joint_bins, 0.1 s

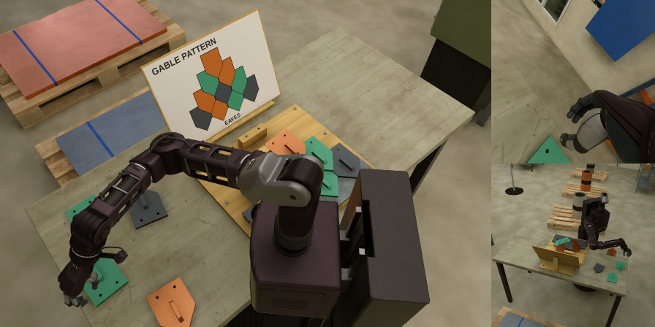R joints 74 27 -75 99 70 -63 10, 507 43 105, 2 -1 -100, 49 87 0, 25, tips 13 20 104, 20 58 105, 5 58 105, -8 34 56, -18 33 50. Torso joints 626. Base. Camera 92 319 1055, 7 -58 -81, -100 -9 -2

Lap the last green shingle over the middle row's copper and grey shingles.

126 139 130 132 131 128 125 79 128 128 128 128 128 128 128 128 128 128 128 128 128 128 128 128 128 128 128
